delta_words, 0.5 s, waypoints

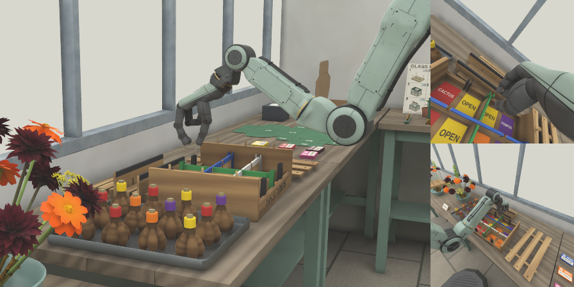R -58 315 1626, -2 100 0, -93 -1 36, 18, tips 19 37 149, 31 74 150, 9 74 150, -13 48 79. Base. Camera 467, 0 20 98, 100 -1 0

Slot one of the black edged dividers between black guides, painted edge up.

R left 146 down 5 away 6 cw 2 tipright 1t500500500i501500500m500500500r500500500 B500500500
